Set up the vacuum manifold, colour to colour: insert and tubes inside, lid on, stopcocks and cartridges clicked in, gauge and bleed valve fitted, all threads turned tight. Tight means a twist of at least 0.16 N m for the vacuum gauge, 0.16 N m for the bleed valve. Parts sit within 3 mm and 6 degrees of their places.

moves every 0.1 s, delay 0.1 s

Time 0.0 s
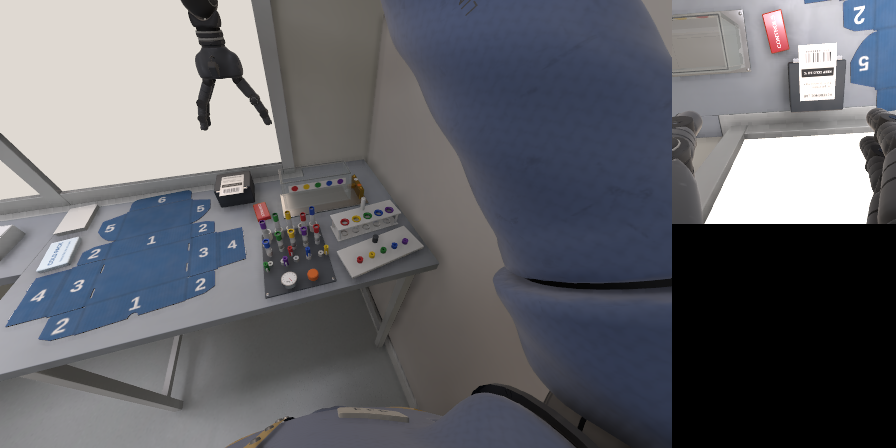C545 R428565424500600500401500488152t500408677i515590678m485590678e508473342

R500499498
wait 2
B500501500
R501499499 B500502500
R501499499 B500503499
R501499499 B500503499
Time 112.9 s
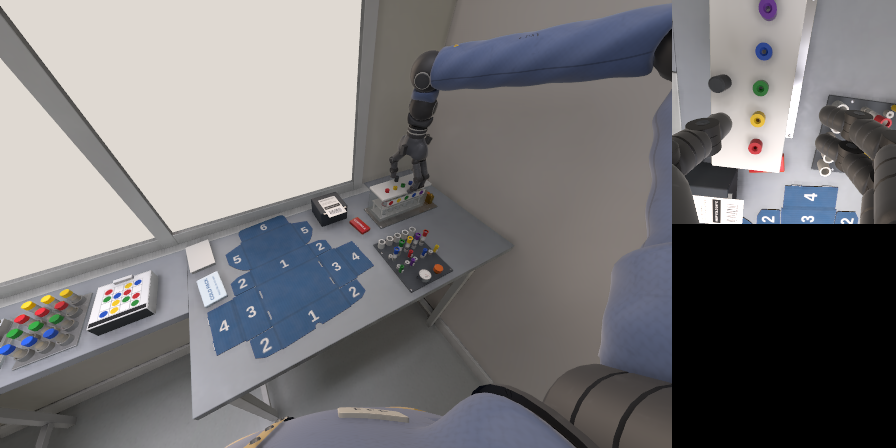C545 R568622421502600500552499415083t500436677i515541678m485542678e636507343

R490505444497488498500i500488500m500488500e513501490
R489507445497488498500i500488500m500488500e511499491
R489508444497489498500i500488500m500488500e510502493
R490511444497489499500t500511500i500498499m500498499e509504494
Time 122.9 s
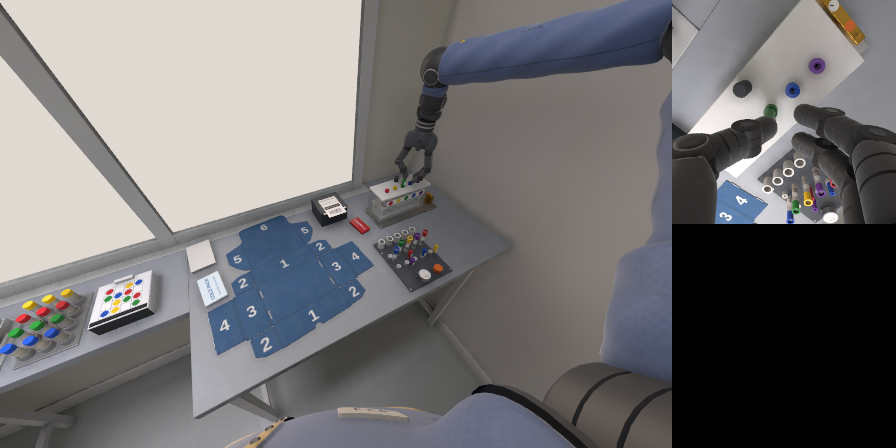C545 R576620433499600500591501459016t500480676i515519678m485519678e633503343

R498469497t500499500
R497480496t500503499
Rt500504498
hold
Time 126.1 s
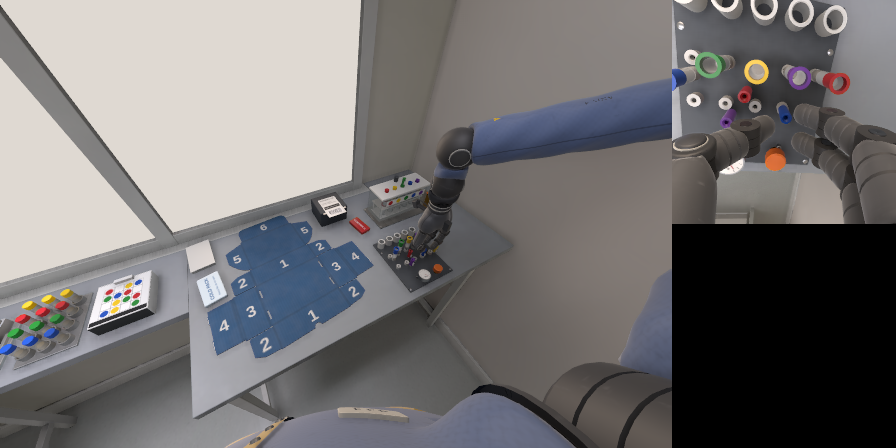C545 R579649368511599506585488551017t500480677i515519678m485519678e658516325

R499515499e507522501
R499509499e506520500
R499503499
hold
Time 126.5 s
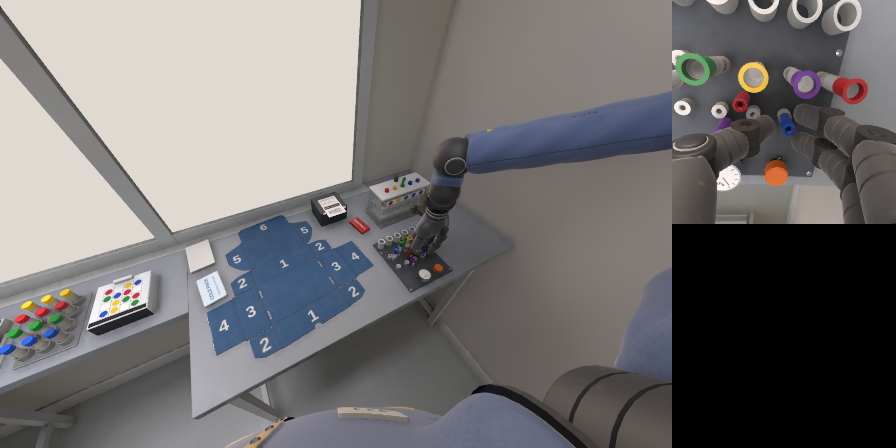C545 R579655368511599506585488551017t500480677i515519678m485519678e659523327

hold
hold
hold
Rt500505500i500495500m500494500
hold
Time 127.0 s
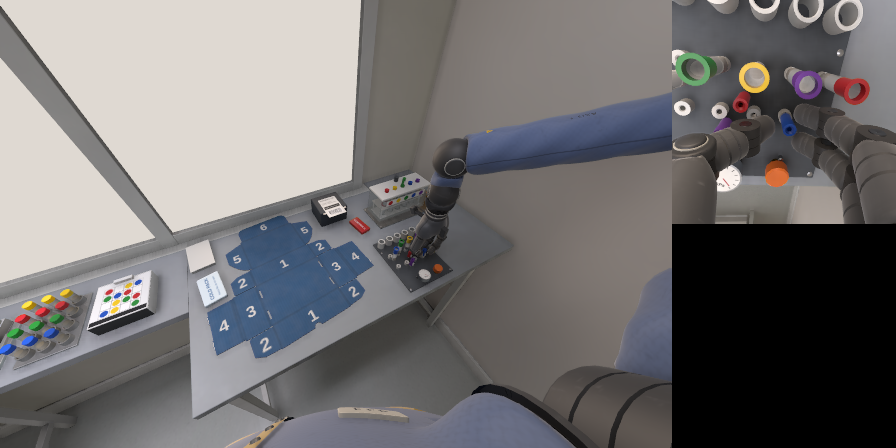C545 R579655368511599506585488551017t500480677i515519678m485519678e659523327

Rt500505500i500495500m500494500
Rt500505500i500495500m500494500
Rt500505500i500495500m500494500
Rt500505500i500495500m500495500
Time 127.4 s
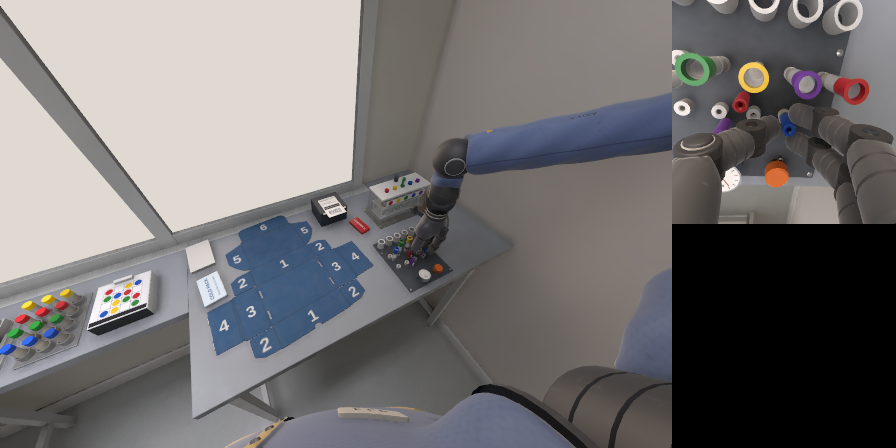C545 R579655368511599506585488551004t500486677i515513678m485512679e659523327

R499495499t500501499i500499499m500498499
R499489499i500500499
R499478501500501500500
R499466505500503500500
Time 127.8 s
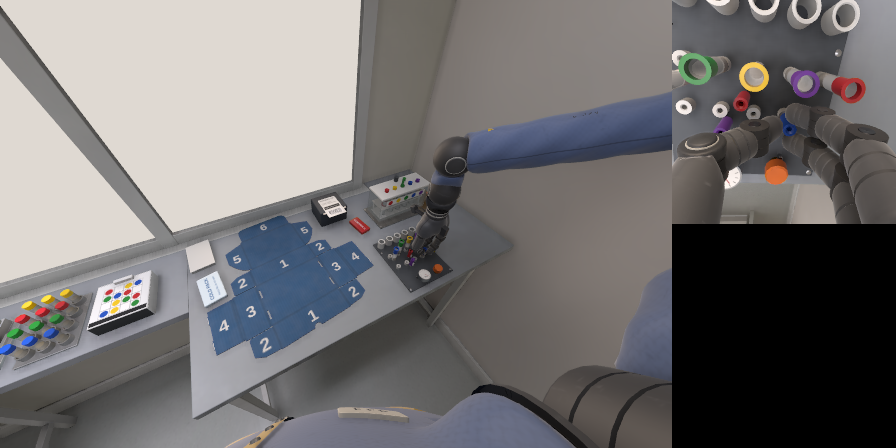C545 R579653368511599506585488551000t500488677i515511678m485509678e660523326

R499459513499507500500t500501500e499482494
R498457524499513500500e494479499
R497459535500517500500e488480505
R497464541500520500500e484483510
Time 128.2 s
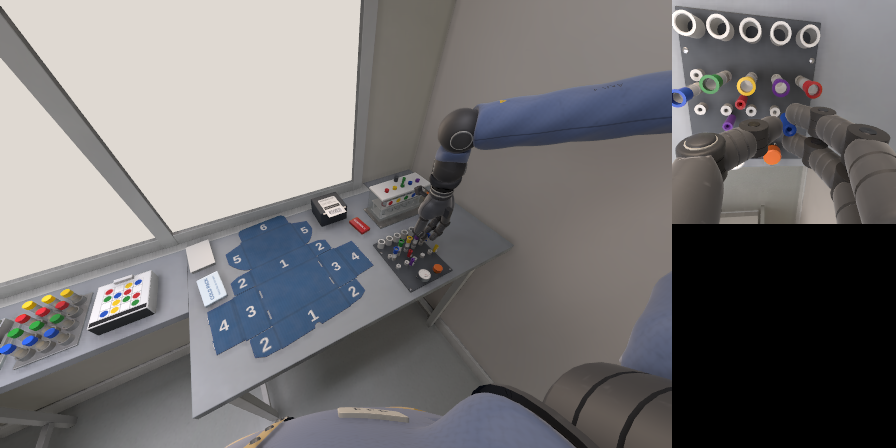C545 R579638375510599505590489541000t500487676i515511678m485509678e659515324

R498469545499522500500e480484514
R498473547500524500500e473476516
R498476548500525500500e471477517
R497479549501525500500e472486519
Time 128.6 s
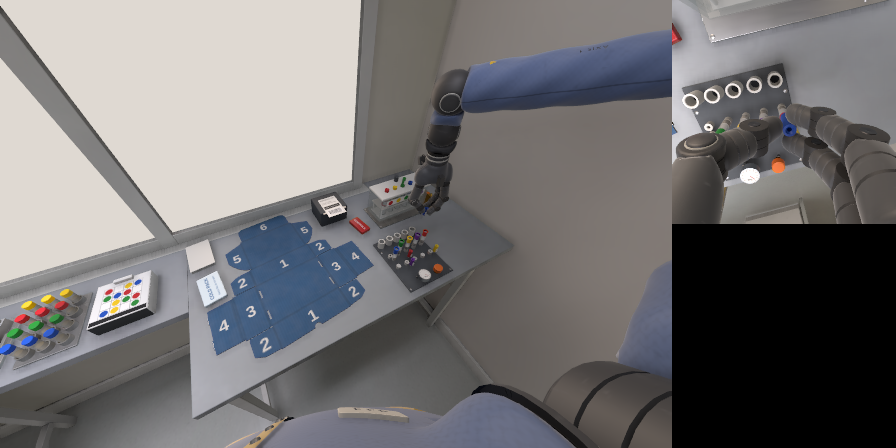C545 R579625393511599500599489511000t500488677i515511678m485509678e650506329

R498482550501525500500e473496522
R498484551501525500500e472500523
R498487551501525501500e471503524
R498490549501525500500e465497524
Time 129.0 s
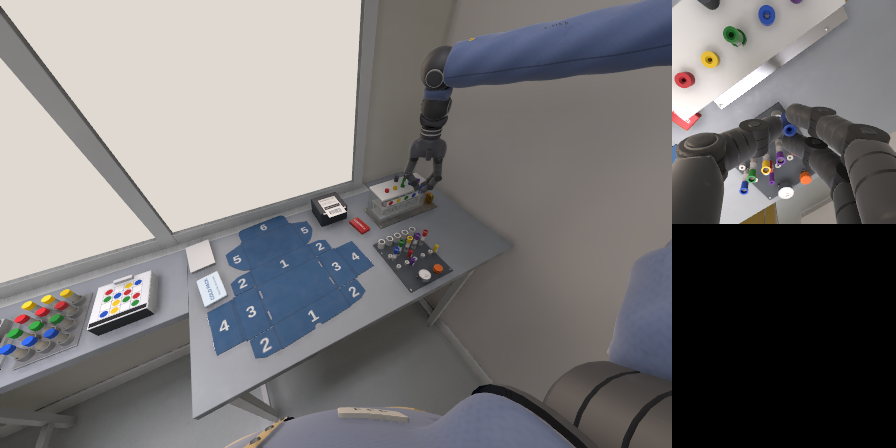C545 R579618415509599496596490474000t500488677i515511678m485509678e638502338

R498493544501523500500e464493522
R497495537501519500500e469499519
R499498527502514500500
R500502517502509500500
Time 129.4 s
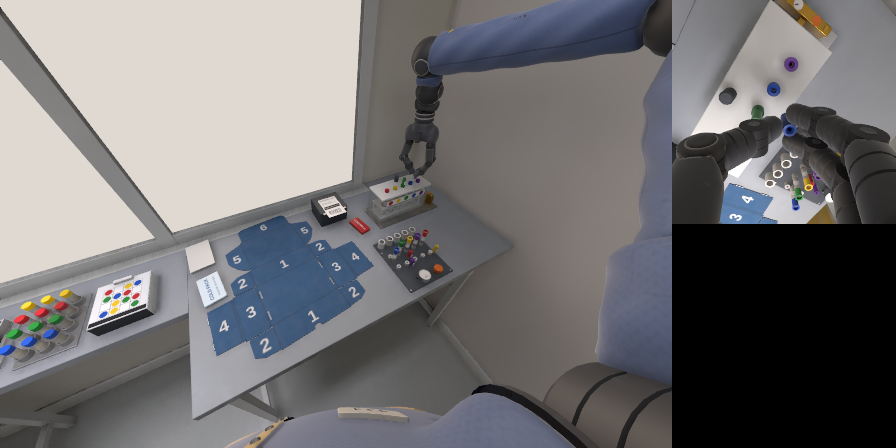C545 R579615434507600493582490444000t500488677i515511678m485509678e624500347

R500502508501504500500
R499501502
R498499499501500499500
hold
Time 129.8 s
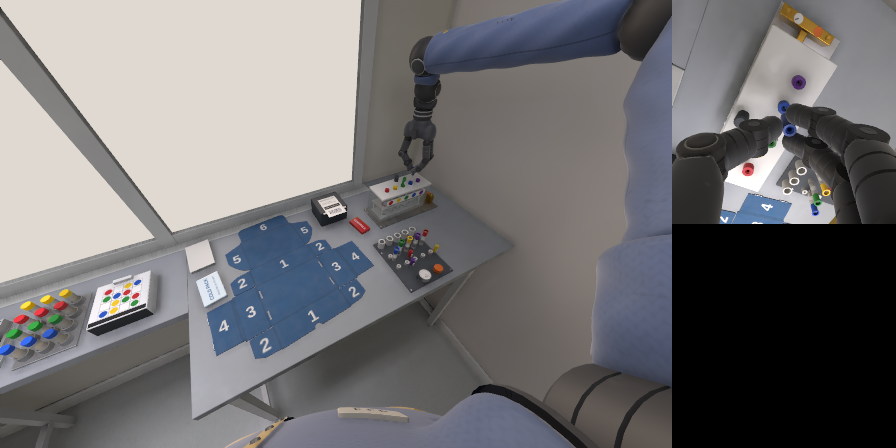C545 R579616439506600493577491437000t500488677i515511678m485509678e621501350

hold
R500503499500500500500
R500508498499500501500
R500512498
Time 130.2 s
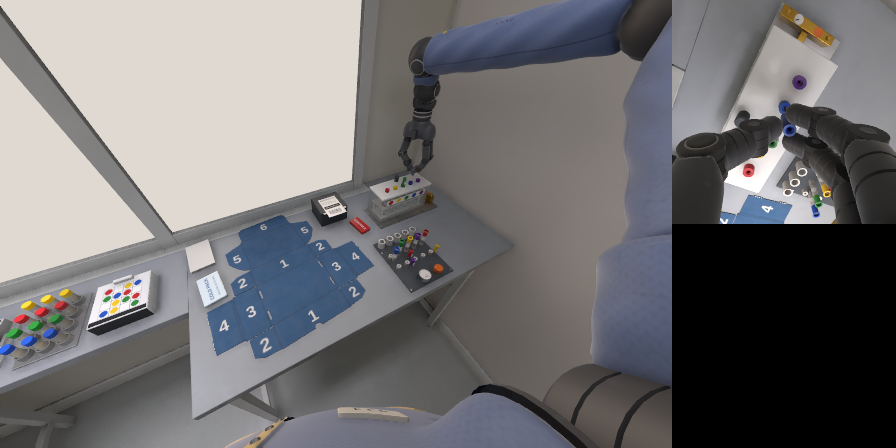C545 R579616439507600494577491437000t500488677i515511678m485509678e621502350

R500512498499500500500
R499509498
R498505499
R499503499
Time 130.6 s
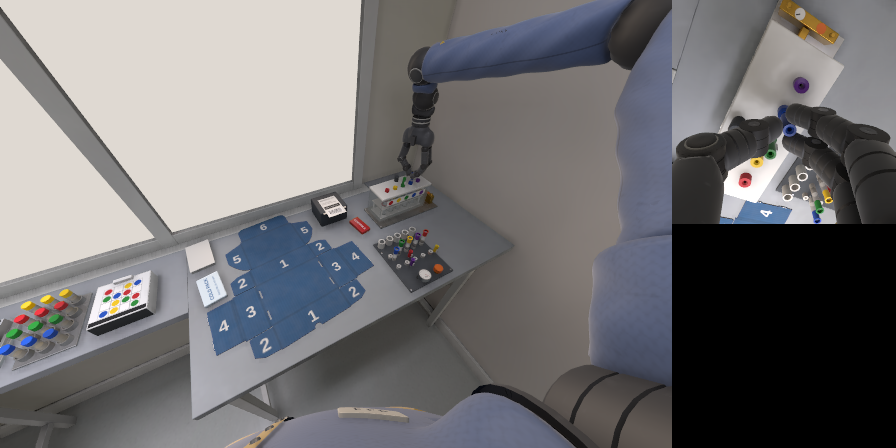C545 R579622439506599492577490437000t500488677i515511678m485509678e621505351

R499503498
hold
hold
hold
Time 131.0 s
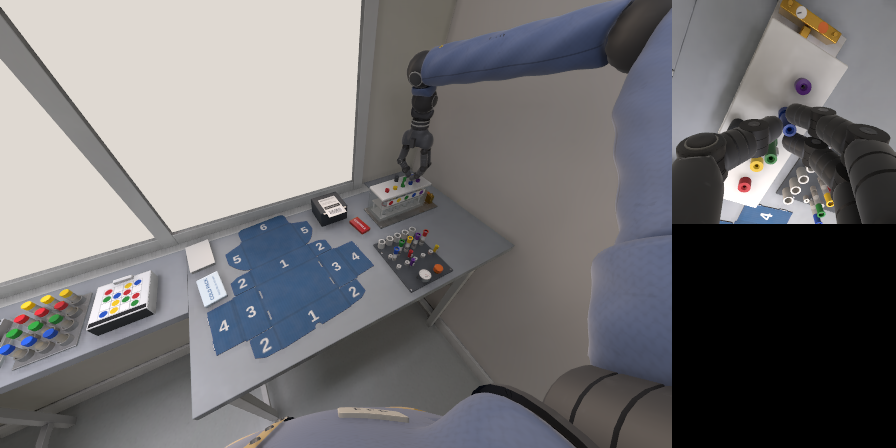C545 R579624439506599492577490437000t500488677i515511678m485509678e621506351

R499498499
Rt500499500i500502500m500502500
Rt500495500i500505500m500506500
Rt500493500i500507500m500508500
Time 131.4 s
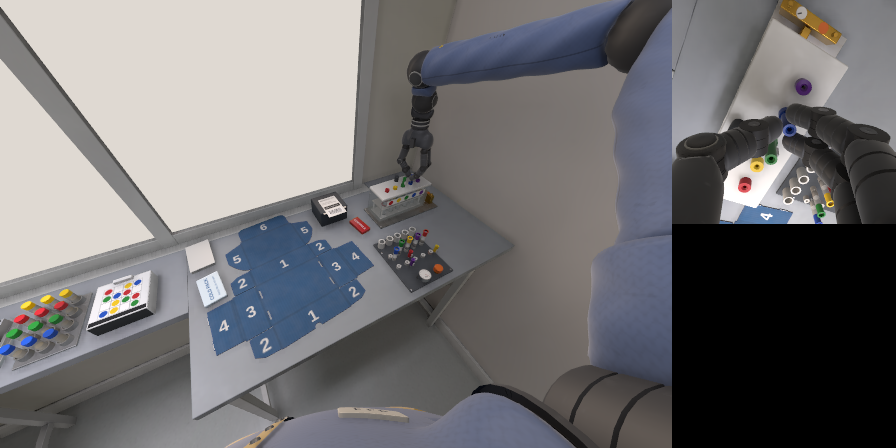C545 R579624439506599492577490437001t500487677i515511678m485510678e621506352

Rt500494500m500508500
Rm500505500
Rm500502500
hold
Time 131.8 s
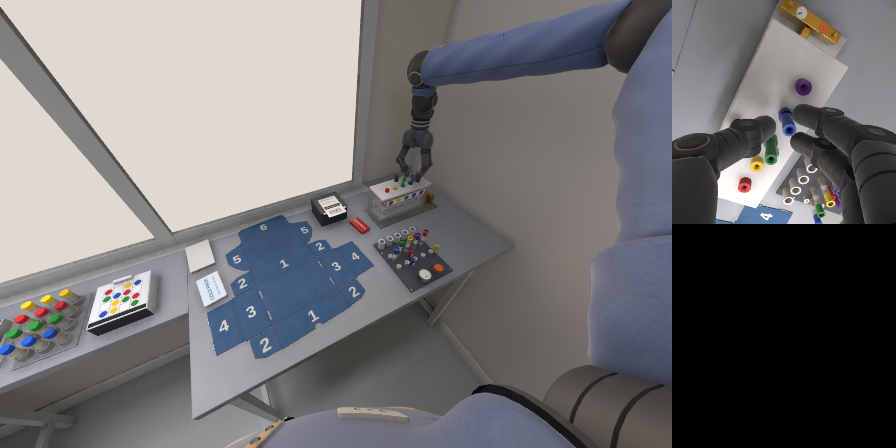C545 R579624439506599492577490437015t500481677i515518678m485518678e621506352

hold
R499493498
R500488498
R503483495502500502500
R507482492503500503500
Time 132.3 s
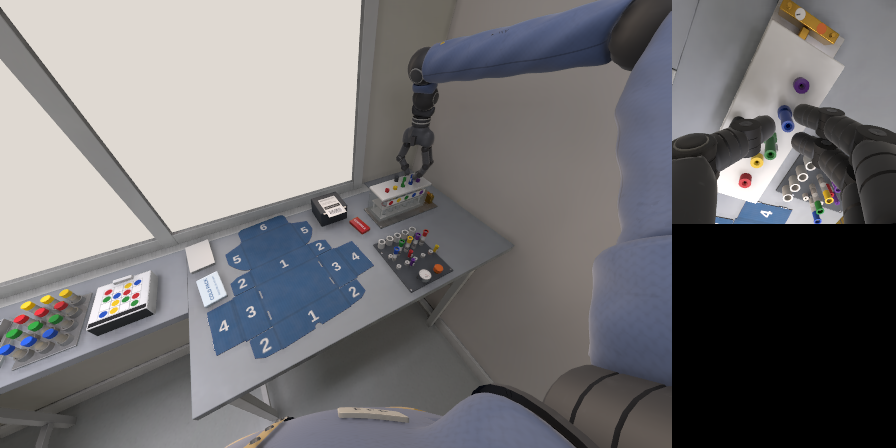C545 R579621439506600492577491437016t500480677i515518678m485519678e622505351

R511486489505500504500
R511494489505500504500
R508500492504500503500
R503505496
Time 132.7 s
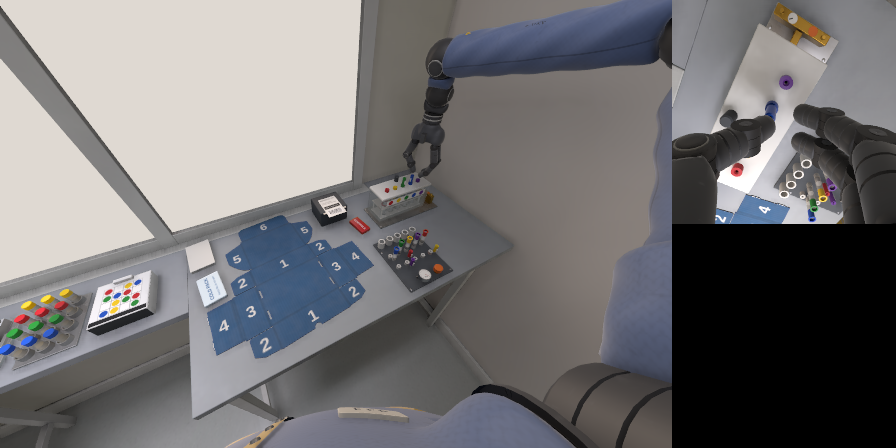C545 R583617435501600499578499437016t500480677i515518678m485519678e633504343

R499509499e501505502
R498511500
R498512499
R500515498500501500500t500498501
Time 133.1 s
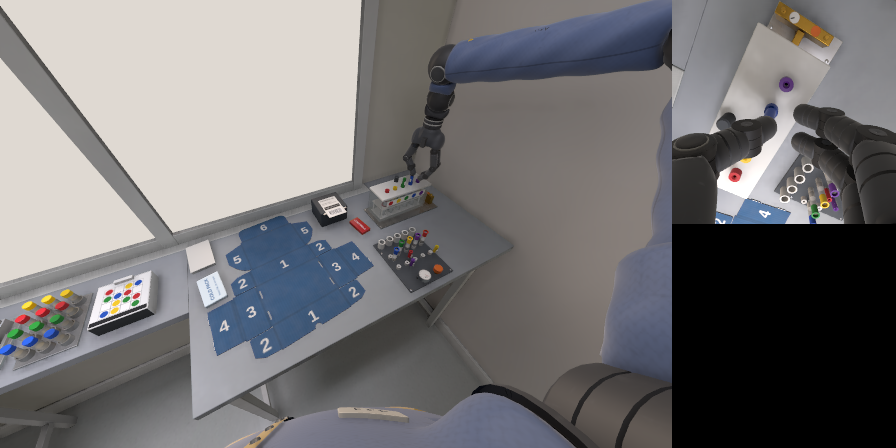C545 R583620436500600501578501437014t500482675i515518678m485519678e635505342

R501515497
R502513497t500494503
R503505496t500493504
R503494496t500493505
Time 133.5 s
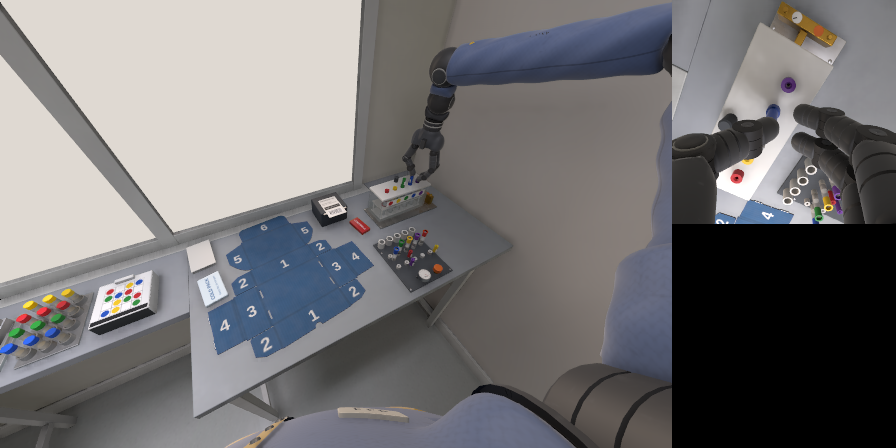C545 R583621437498600502577503437013t500483674i515518678m485519678e637507343

R502480497t500494504
R500469498t500496503
R498473497t500501499
Rt500503498
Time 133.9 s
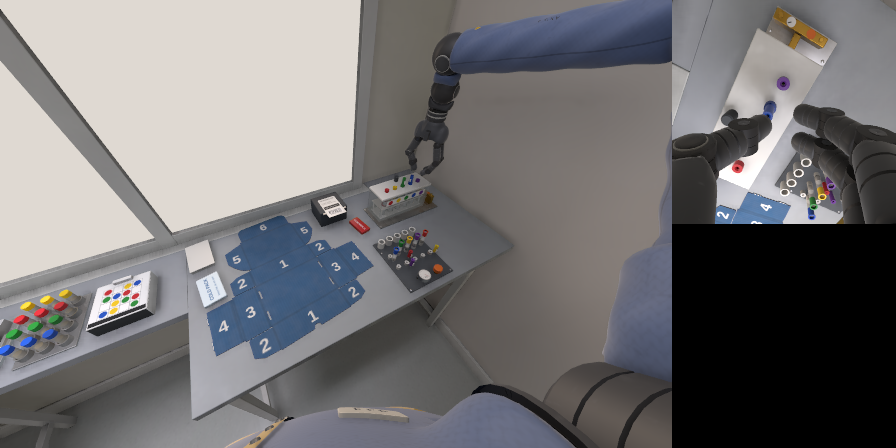C545 R584613435499600501577501436020t500476679i515518678m485519678e636503340

hold
R499499499
R499499498t500497500i500504500m500504500
R496498492500502500500e500499499
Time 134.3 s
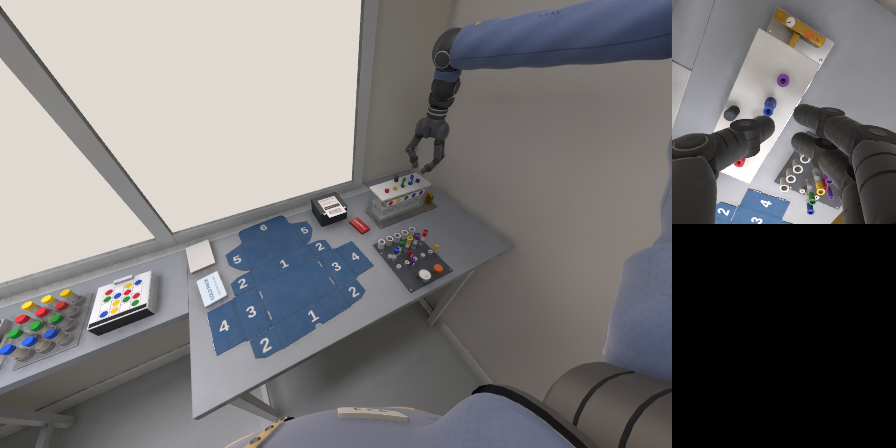C545 R584612435500600500577500436017t500479677i515518678m485519678e635502340

R493499484500504500500m500503500
R487503472500508500500
R483509461500512500500
R480513454500514500500
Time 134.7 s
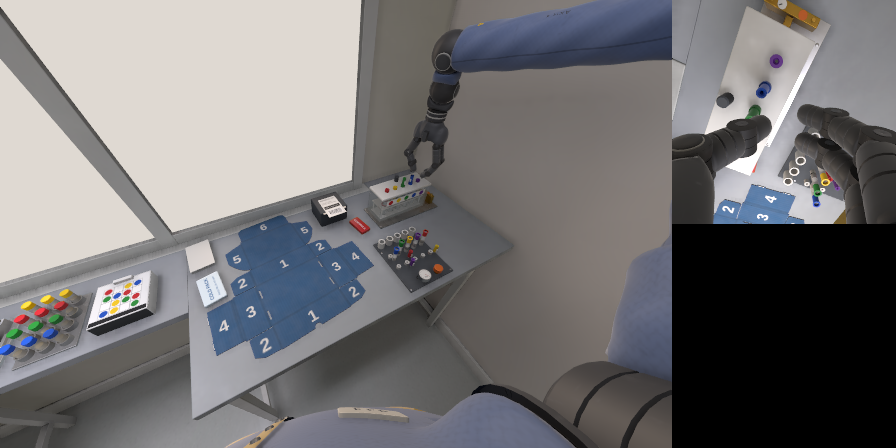C545 R580613427500600501571500430023t500476677i515522678m485522678e638502338

R479516451499515500500e516511492
R477518449499516500500e514511493
R477518450499516500500e513512494
R478518451499515501500e512513495
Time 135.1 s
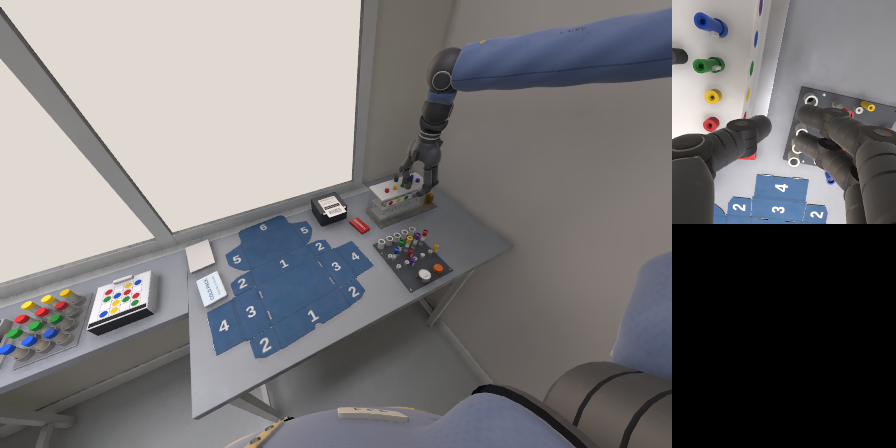C545 R571620407501600501554500416023t500476677i515522678m485522678e645505334

R477519450499515501500e510513497
R477520450499515501500e508513499
R478520451499515500500e505514502
R478520451499515500500e504513503
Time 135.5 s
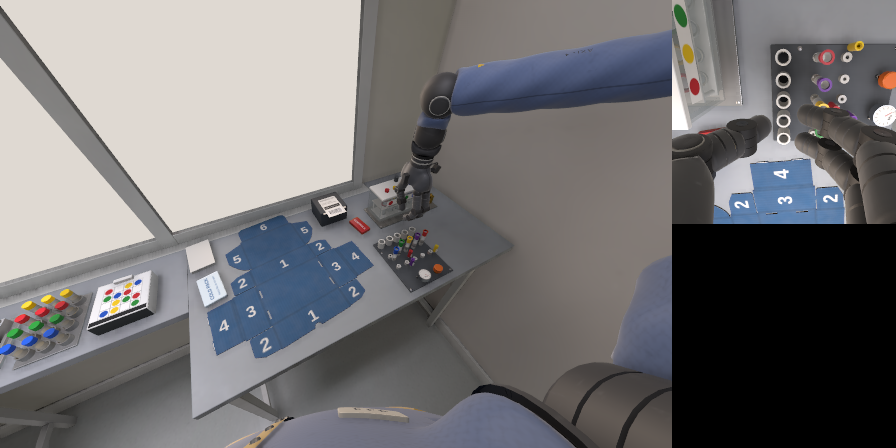C545 R562629387500600501534501406023t500476677i515522678m485522678e649510333

R479520454499514501500e501512504
R482518460499512501500e500510504
R486515468499510501500
R490512478499507500500
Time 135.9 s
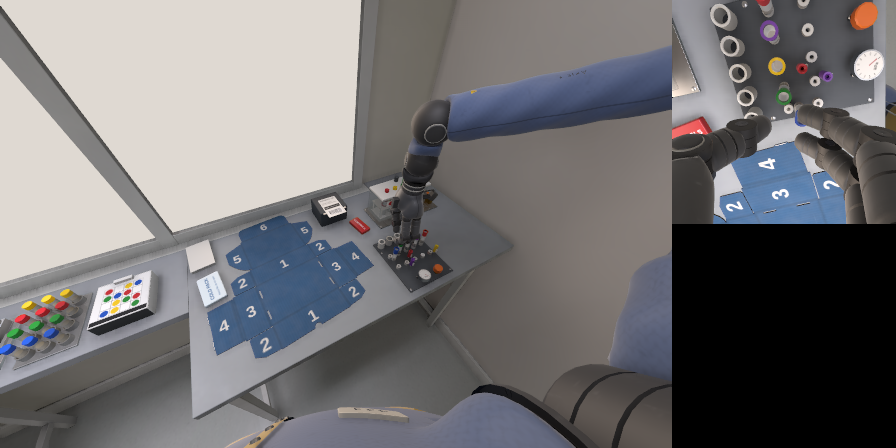C545 R554637369500600501516501401023t500476677i515522678m485522678e648513335

R494508487500504500500
R497504493
hold
hold
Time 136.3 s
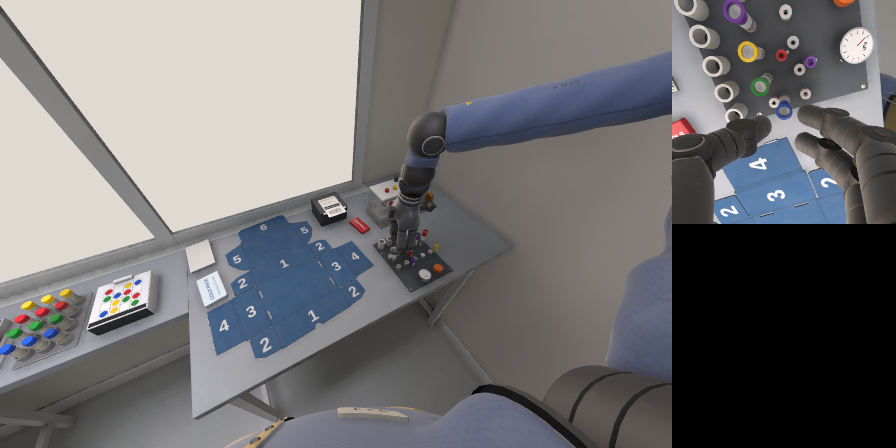C545 R552640365500600501510501401023t500476677i515522678m485522678e647516336

hold
R499503499
R499509499
R499515499500501500500
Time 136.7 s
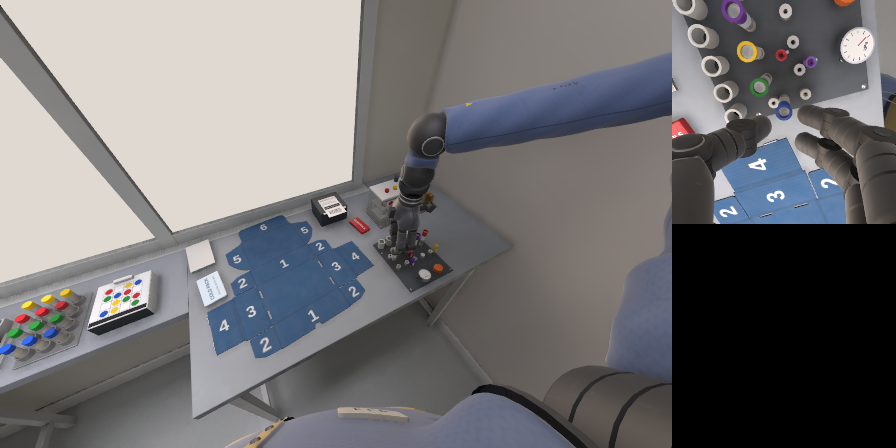C545 R552642365500600500511500401023t500476677i515522678m485522678e647516337

R499517500
R499514499
R499509499e501505501
hold
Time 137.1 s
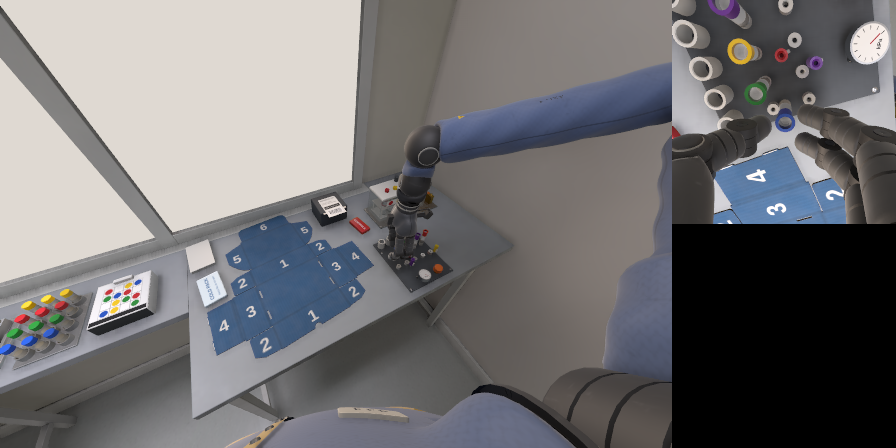C545 R552648365500600500510500400023t500476677i515522678m485522678e647520339

hold
hold
hold
Rt500505500i500497500m500496500
Ri500496500m500495500
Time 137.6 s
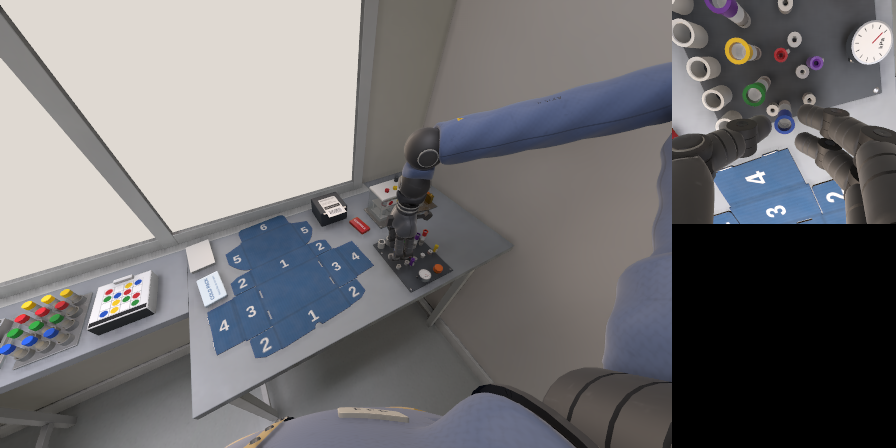C545 R552649365500600500510500400023t500476677i515522678m485522678e647520339

Rt500505500i500496500m500495500
Rt500505500i500496500m500495500
R499499498t500505500i500496500m500495500
Rt500505500i500496500m500495500
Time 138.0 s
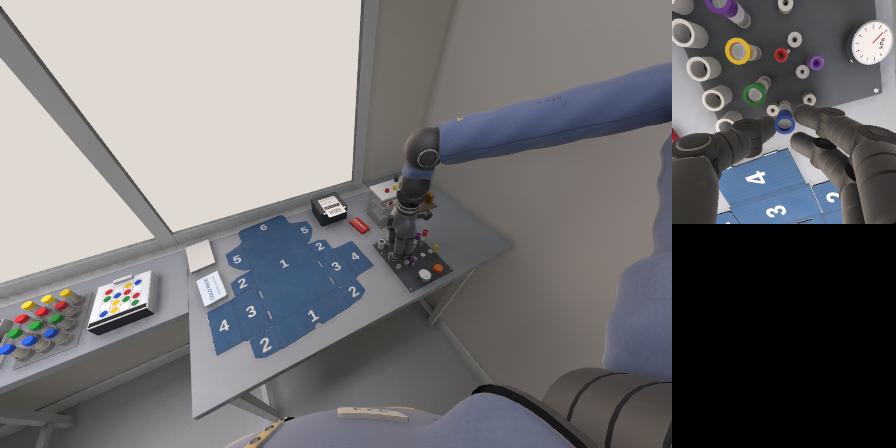C545 R552649365500600500510500400012t500482677i515518678m485517678e646520339

Rt500501500i500501500m500495500
Ri500501500m500495500
Rm500495500
Rt500513495i500490497m500492497
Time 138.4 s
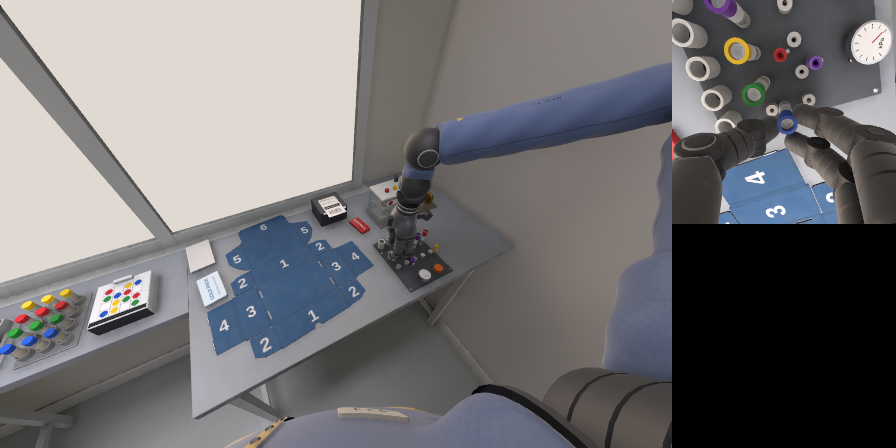C545 R552649365500600500510500400007t500485677i515518678m485511678e647520339

Rt500524488i500481492m500485492
Rt500531482i500473488m500479488
R499497499t500527484i500472487m500484490
R499491499i500470486
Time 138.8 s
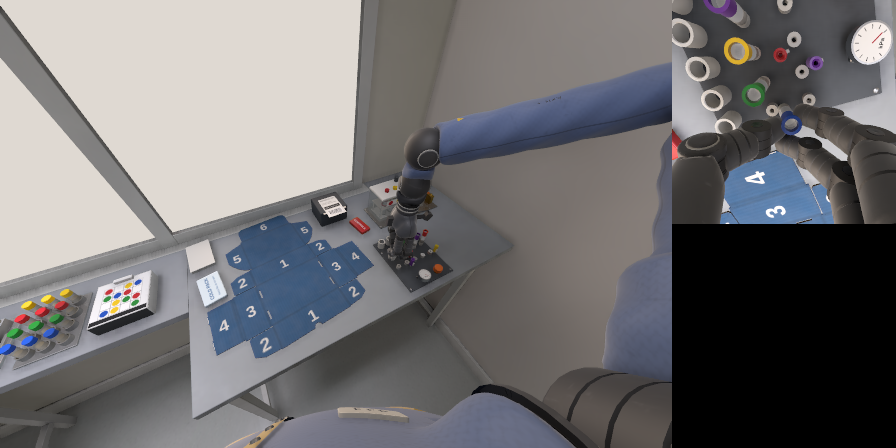C545 R552649365500600500510500400000t500491675i515518678m485501674e646520339

R499482499m500486492
R499468501t500525486
R500456504e506479487
R502449509499500500500e505475485
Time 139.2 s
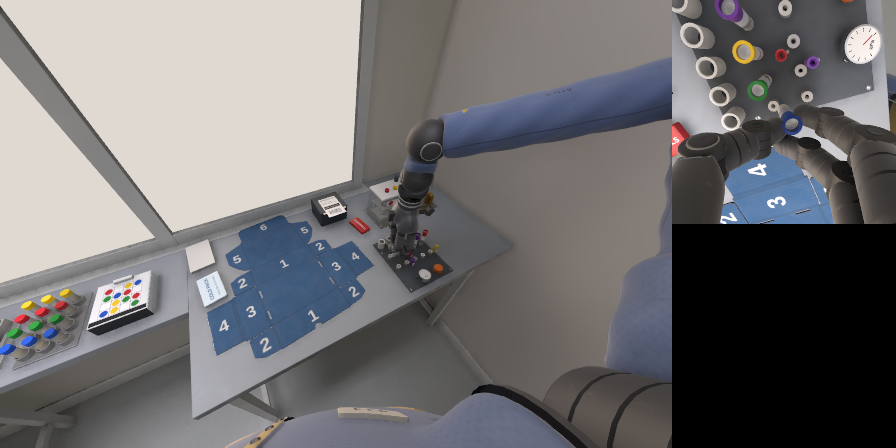C545 R552642365500600500510500400000t500491674i515518678m485500674e648517337

R505447515e504476485
R507448523498500499500
R509453529e498479491
R511459537498500498500e490470493
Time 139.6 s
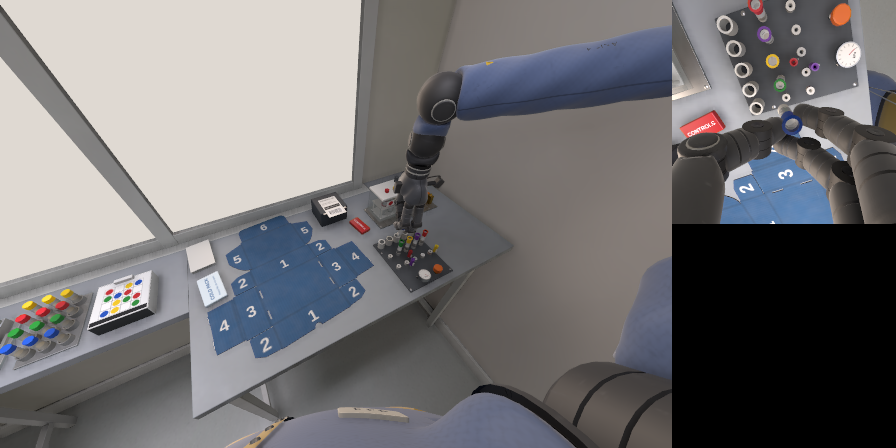C545 R554621372500600499510499400000t500491674i515518678m485500674e649506331

R513464542e486470496
R514470546499500498500e485480502
R515476548499499499500e481481505
R517483550498500499500e474477508
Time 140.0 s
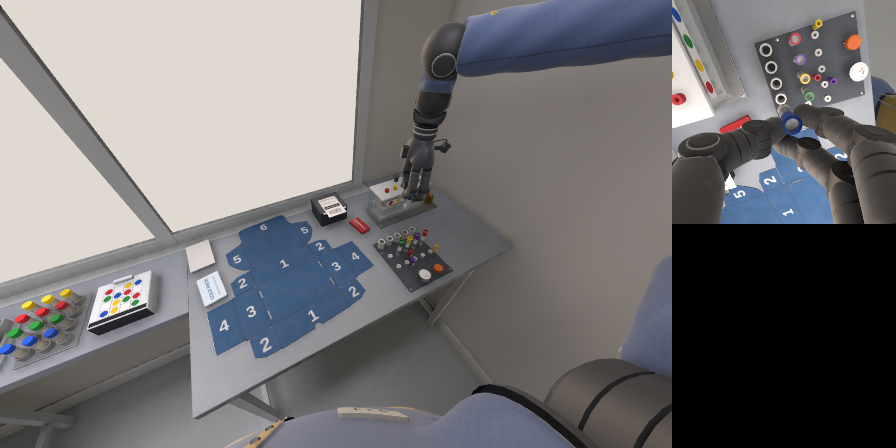C545 R560606389501600496510496401000t500491674i515518678m485500674e644495329

R517486552499500498500i500469485e472483513
R517490553499500498500e472495519
R517495553499500498500e471501523
R517499552499500498500e469504525
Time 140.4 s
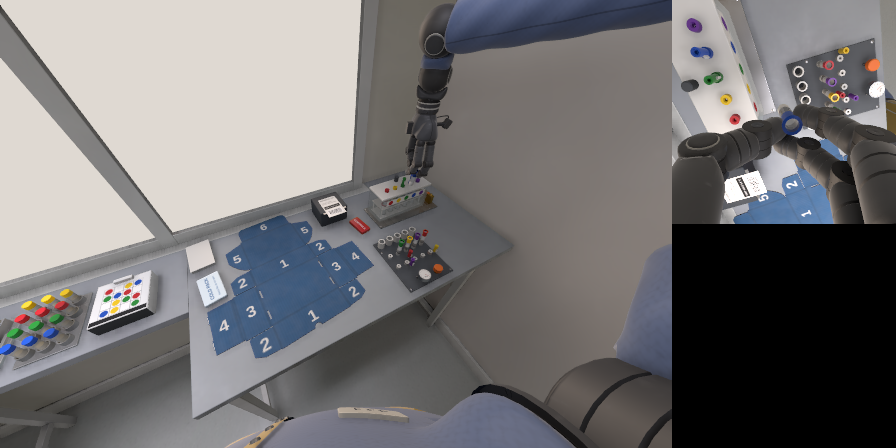C545 R568600411502600493510492401000t500491674i515518678m485500674e633488334

R516502550e467506526
R514505543500500498500
R511506534500500498500t500524487
R507506523
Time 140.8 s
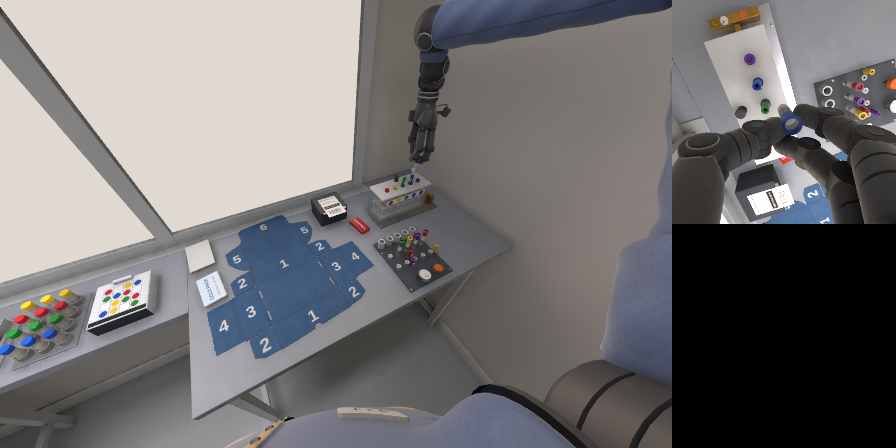C545 R576600432503599490510489401000t500491674i515518678m485500674e620488343

R503506513
R501503505
hold
hold
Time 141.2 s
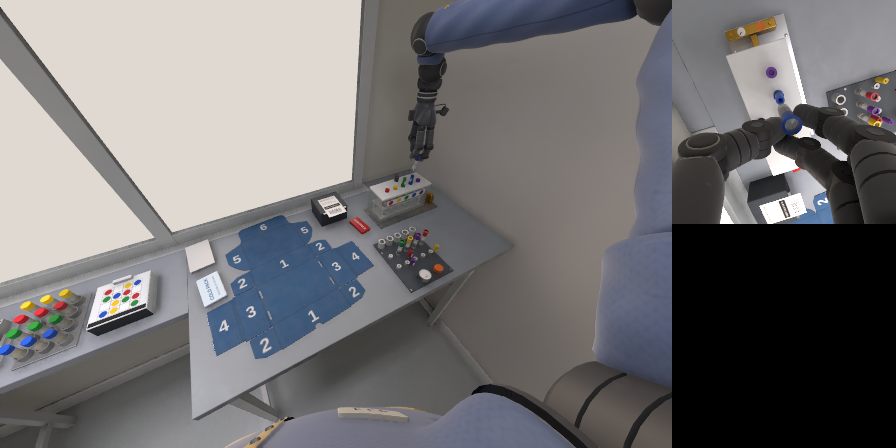C545 R578603439504599490510489401000t500491675i515518678m485500674e615491347

hold
Ri500468484
R499500499
R499502499499500499500
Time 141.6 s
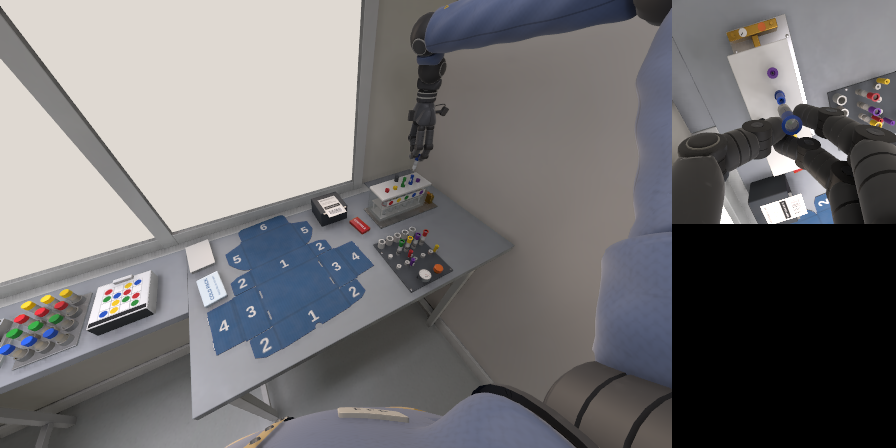C545 R578603439505599490510490401000t500491675i515518678m485500674e615491348

R499505499498500497500
R498508500498500497500
R499509500499500497500
R500508499
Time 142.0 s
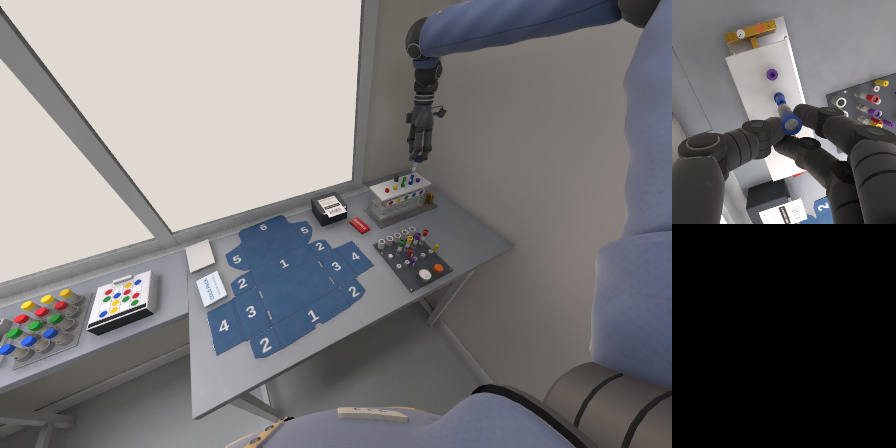C545 R578605440507599488510487401000t500491675i515518678m485500674e612492350

R500506498
R499505498
R499504498
hold
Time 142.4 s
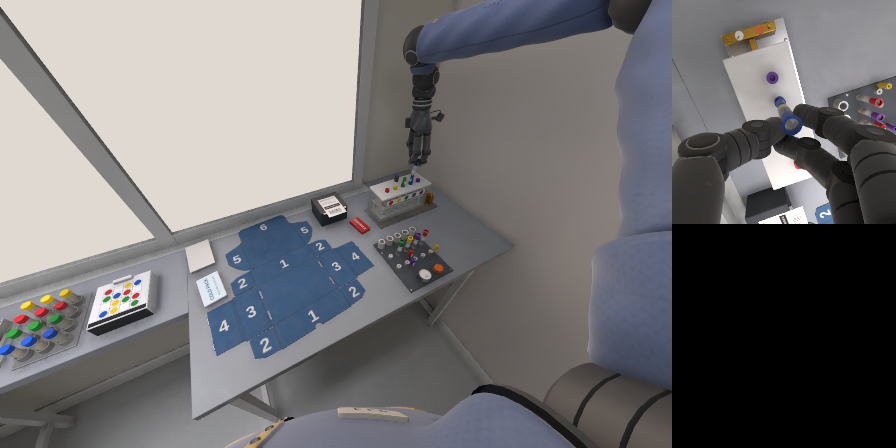C545 R578609440509599488509487401000t500491675i515518678m485500674e611494351

Rt500523488i500468484
hold
hold
R500504498
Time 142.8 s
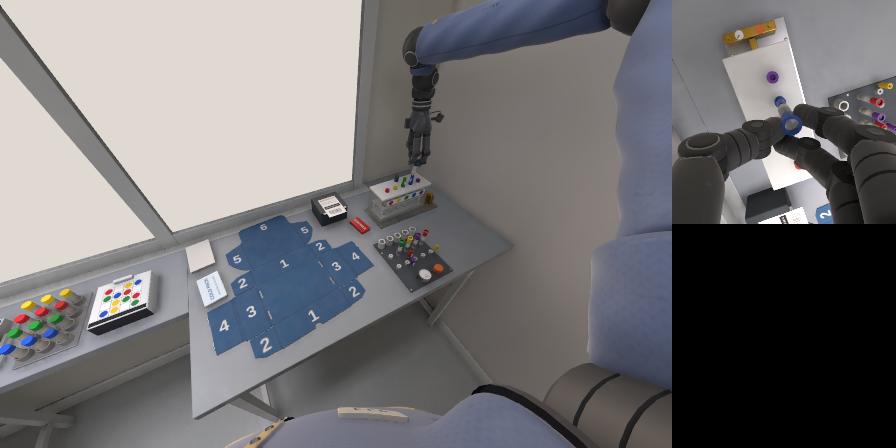C545 R579609440509599488509487401000t500491675i515517678m485500673e612494351

R500507498
R500508498
R500508498
hold
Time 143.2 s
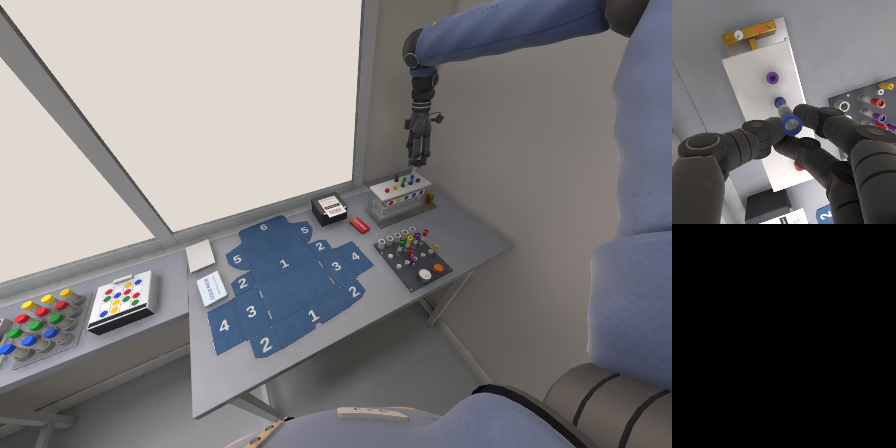C545 R579610440509599488509487401000t500491675i515517678m485500673e612494352

Rt500527484i500473488
R500504498
R500500498
R499500498
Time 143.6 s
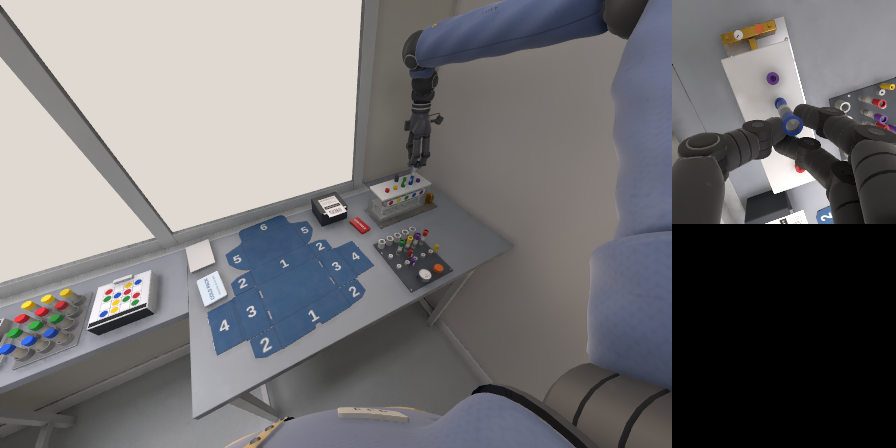C545 R579611440509599488509487401000t500492674i515518678m485500673e612495352

R499500498
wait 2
Rt500514494i500485495m500493497
R499499498t500499500i500499500m500499500
R500499497t500499500i500501500m500501500
Rt500498500i500502500m500503500
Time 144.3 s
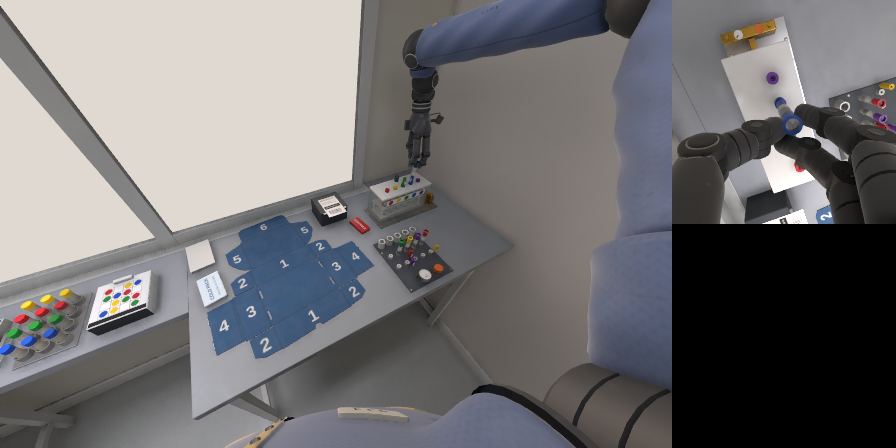C545 R579610440509599488509487401000t500490675i515519679m485501674e612495352

R500499496t500497500i500503500m500504500
R499498495t500491500i500507499m500514501
R499492495t500488501i500508499m500516502
R499484497t500488502i500503500m500515503
